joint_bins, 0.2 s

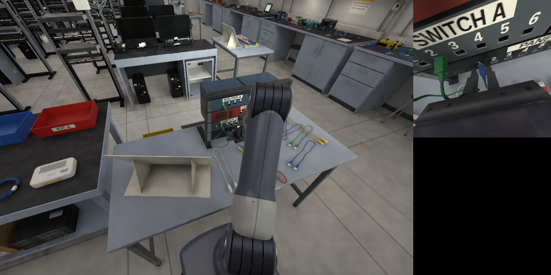R joints 31 51 89 94 21 -118, 608 -240 93, 71 -1 -71, -1 -100 1, 21. Torso joints 525. Base. Head -20 45. Camera 18 125 753, 66 -24 -71, -34 -94 0

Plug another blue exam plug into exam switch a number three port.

130 122 134 126 129 128 61 128 128 128 128 128 128
